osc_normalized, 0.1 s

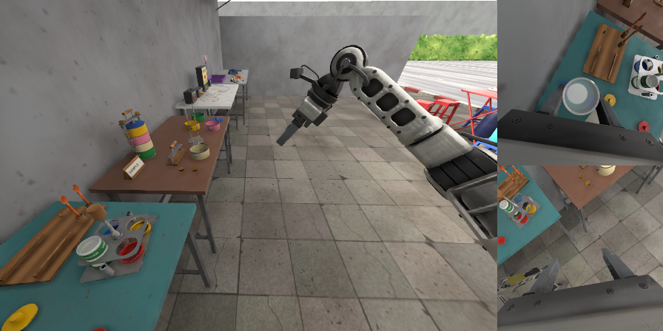R 531 -227 344, 31 41 -86, 77 -64 -2, 80. L 356 682 256, 47 0 -88, 1 -100 0, 55. Base. Camera 125 -19 560, 78 -18 -60, -23 -97 0

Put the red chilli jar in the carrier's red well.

[0.000, 0.000, 0.000, 0.000, 0.000, 0.000, -0.46, 0.021, -0.130, -0.020, 0.000, -0.001, -0.006, 0.07, 0.000, 0.000, 0.000]
